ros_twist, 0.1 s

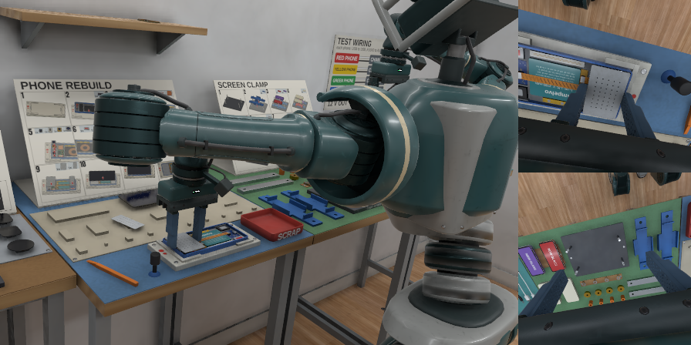R 312 -272 271, 0 0 -100, 0 100 0, 110. L 345 295 32, 0 1 -100, 0 100 1, 48. Base. Camera -346 793 460, 68 -67 -31, -67 -73 11

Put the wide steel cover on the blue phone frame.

right_twist: {linear: {x: 0.000, y: 0.000, z: 0.000}, angular: {x: 0.00, y: 0.00, z: 0.00}}
right_gripper: {position: 0.110}
left_twist: {linear: {x: 0.000, y: 0.000, z: 0.000}, angular: {x: 0.00, y: 0.00, z: 0.00}}
left_gripper: {position: 0.063}
cmd_vel: {linear: {x: 0.000, y: 0.000}, angular: {z: 0.00}}
